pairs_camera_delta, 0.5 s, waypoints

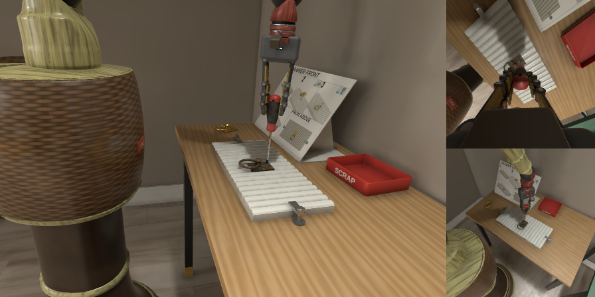R 136 -113 771, -5 93 37, 95 16 -26, 31. Base. Camera 358, 4 -93 -37

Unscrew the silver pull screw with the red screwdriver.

position x=+1 y=+1 z=+2 rotation rx=+3.4 ry=-62.9 rz=-25.0 grip=-31 | base forward=+0 left=+0 turn_left=+0.0
